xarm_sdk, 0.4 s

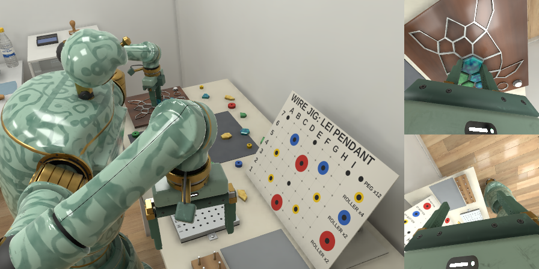R 419 -399 314, 0 1 -100, -97 -26 -1, 110. L 198 560 33, 1 0 -100, 27 96 1, 41. Base. Camera 473 -843 812, -6 83 -56, 100 3 -5
right.set_servo_cartesian([418.7, -399.4, 314.0, -179.7, 0.3, -75.0])
right.set_gripper_position(850)
left.set_servo_cartesian([198.0, 559.8, 33.2, 179.7, 0.5, 164.5])
left.set_gripper_position(314)
base.move(0.0, 0.0, 0.0)

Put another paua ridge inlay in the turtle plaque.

left.set_servo_cartesian([198.3, 559.8, 29.9, 179.7, 0.6, 164.6])
left.set_gripper_position(245)
base.move(0.1, -0.1, 0.0)
